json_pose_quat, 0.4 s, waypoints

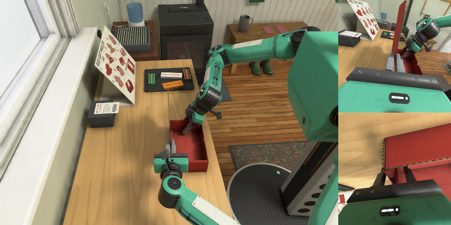R 588 -43 36, 47 4 -88, -9 100 0, 49. L 641 160 165, 7 -98 -17, -100 -8 2, 5. Base. Camera 604 674 836, 6 -71 -70, -100 -7 -1
{"right": {"position": [0.588, -0.043, 0.036], "rotation": [0.246, -0.042, 0.968, 0.010], "gripper": 0.049}, "left": {"position": [0.641, 0.160, 0.165], "rotation": [0.442, 0.565, -0.515, 0.469], "gripper": 0.005}, "base": [0.000, 0.000, 0.000]}

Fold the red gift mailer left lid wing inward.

{"right": {"position": [0.571, -0.055, 0.112], "rotation": [0.210, -0.043, 0.977, 0.009], "gripper": 0.059}, "left": {"position": [0.640, 0.160, 0.165], "rotation": [0.440, 0.567, -0.515, 0.469], "gripper": 0.000}}
